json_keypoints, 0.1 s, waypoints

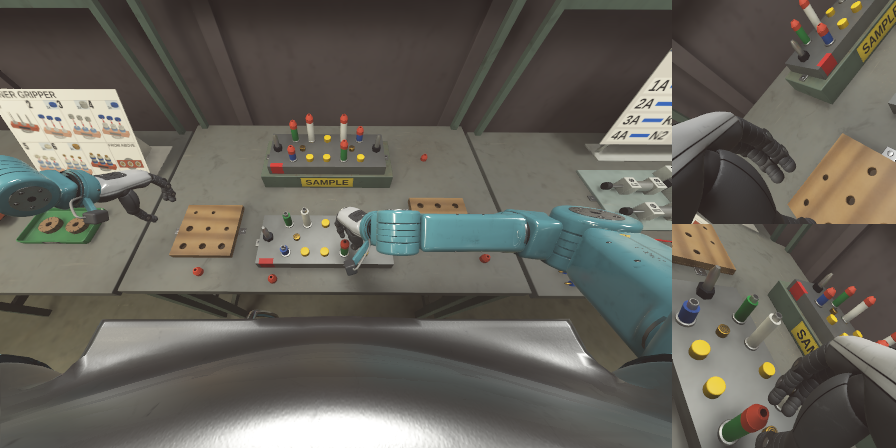R 347 -33 129, 0 0 -100, 88 48 0, 25, tips 15 26 124, 24 66 125, 5 66 125. L 402 421 192, 0 0 -100, -97 23 0, 45, tips 15 -16 124, 24 -77 125, 7 -77 125. Base. Head 0 60. Camera 97 1 635, 50 0 -87, 0 -100 0
{"right": {"points": [347.7, -33.4, 248.6, 327.5, -43.9, 128.7, 367.2, -22.2, 128.6], "thumb": [14.7, 25.7, 124.2], "index": [23.6, 65.7, 125.1], "middle": [5.0, 66.1, 124.7]}, "left": {"points": [401.5, 420.5, 311.8, 369.9, 428.2, 191.8, 433.5, 413.3, 191.9], "thumb": [15.1, -16.5, 124.2], "index": [23.9, -76.8, 125.3], "middle": [6.5, -76.8, 125.2]}, "base": [0.0, 0.0, 0.000], "head": [-0.001, 1.046]}

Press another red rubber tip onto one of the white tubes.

{"right": {"points": [346.5, -124.5, 253.8, 315.7, -136.6, 133.8, 377.2, -111.5, 133.9], "thumb": [14.7, 15.8, 124.1], "index": [23.6, 77.3, 125.1], "middle": [6.0, 77.4, 124.7]}, "left": {"points": [401.3, 419.7, 312.0, 369.9, 427.4, 192.0, 433.1, 412.6, 192.1], "thumb": [15.8, -16.1, 124.5], "index": [23.9, -76.9, 125.2], "middle": [6.1, -76.8, 125.2]}, "base": [-0.2, -0.2, 0.000], "head": [0.005, 1.045]}
